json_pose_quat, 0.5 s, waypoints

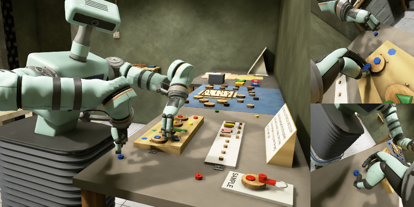R 440 -248 823, 0 0 -100, -32 95 0, 14, tips 14 21 91, 14 58 91, 5 36 62. L 538 -121 841, 0 0 -100, -7 100 0, 11, tips 13 -27 104, 20 -50 105, 6 -51 105. Base. Camera 776 -846 1118, -35 91 -23, 93 37 1
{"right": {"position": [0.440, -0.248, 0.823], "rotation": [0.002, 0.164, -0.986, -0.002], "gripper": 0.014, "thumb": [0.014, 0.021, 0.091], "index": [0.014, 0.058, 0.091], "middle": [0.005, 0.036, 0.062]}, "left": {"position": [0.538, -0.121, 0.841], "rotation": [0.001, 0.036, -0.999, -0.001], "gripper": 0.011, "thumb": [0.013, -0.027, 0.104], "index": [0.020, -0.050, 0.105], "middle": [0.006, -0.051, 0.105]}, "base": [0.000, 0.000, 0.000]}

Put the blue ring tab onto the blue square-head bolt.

{"right": {"thumb": [0.014, 0.021, 0.090], "index": [0.014, 0.059, 0.092]}, "left": {"position": [0.539, -0.121, 0.839], "gripper": 0.010}}
